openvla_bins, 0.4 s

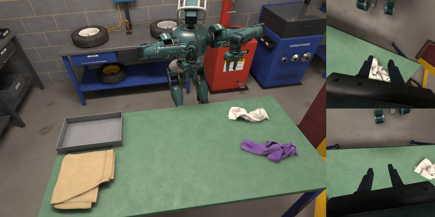R 174 -193 1284, 5 73 68, 95 -24 19, 39. L 448 -263 1338, 6 73 68, 95 -24 18, 40. Base. Camera 1823, -5 -73 -69

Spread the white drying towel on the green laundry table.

128 128 128 128 128 128 90 128 128 128 128 128 128 93 146 167 122
